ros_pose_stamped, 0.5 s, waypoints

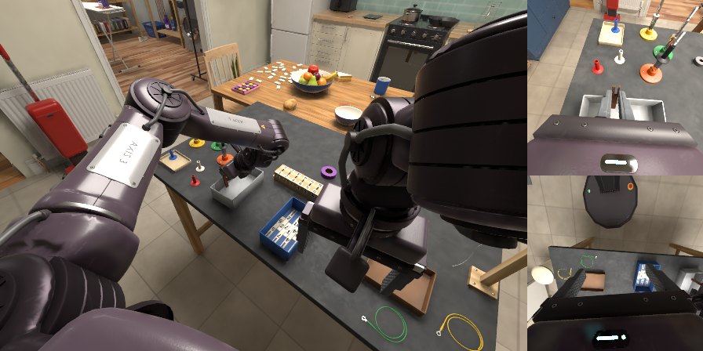R 307 18 321, 0 0 -100, 0 100 0, 110. L 563 455 91, 8 72 -68, 99 -11 0, 12. Camera 127 43 634, 62 36 -70, 50 -87 0
right_pose: {position: {x: 0.3071, y: 0.0182, z: 0.3207}, orientation: {x: 0.001, y: -1.000, z: 0.001, w: 0.001}}
right_gripper: {position: 0.1100}
left_pose: {position: {x: 0.5632, y: 0.4546, z: 0.0910}, orientation: {x: -0.684, y: -0.612, z: -0.297, w: 0.264}}
left_gripper: {position: 0.0118}

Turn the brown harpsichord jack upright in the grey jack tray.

right_pose: {position: {x: 0.3072, y: 0.0186, z: 0.3207}, orientation: {x: 0.000, y: -1.000, z: 0.000, w: 0.000}}
left_pose: {position: {x: 0.5627, y: 0.4550, z: 0.0868}, orientation: {x: -0.683, y: -0.614, z: -0.296, w: 0.264}}
left_gripper: {position: 0.0268}
